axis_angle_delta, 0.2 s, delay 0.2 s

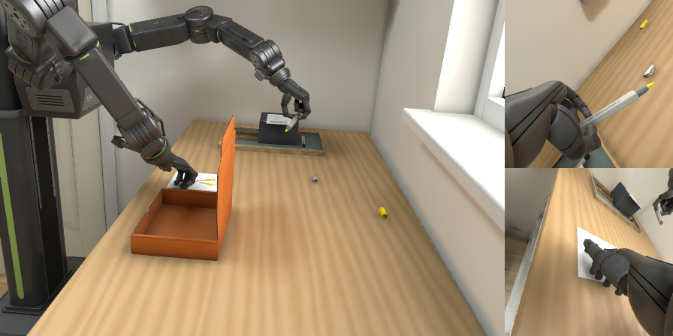R 388 -265 -1, 1 1 -100, 50 87 2, 0, tips 54 80 67, 19 67 89, 4 70 93, -11 66 89, -27 58 76. L 679 33 114, 5 -3 -100, -97 25 -6, 3, tips 14 -27 90, 15 -49 92, 6 -37 56, -8 -35 50, -18 -34 46. Base. Camera 626 -1259 443, -5 94 -35, 100 7 5

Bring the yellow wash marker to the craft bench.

right position: 0.0 -0.1 -0.5; rotation: -0.69 0.72 -0.04 0.9; thumb: 0.1 0.0 -0.1; index: 0.0 0.0 0.0; middle: 0.0 0.6 0.4; ring: 0.0 0.0 0.0; little: 0.0 0.0 0.0
left position: -6.8 -6.6 -3.8; rotation: -0.78 0.30 -0.54 9.2; gripper: 0.0; thumb: 0.1 -0.5 -0.2; index: 0.1 0.5 -0.3; middle: 0.0 -0.1 -0.2; ring: 0.0 -0.2 -0.3; little: 0.0 -0.1 -0.2
base: 0.0 0.0 0.0
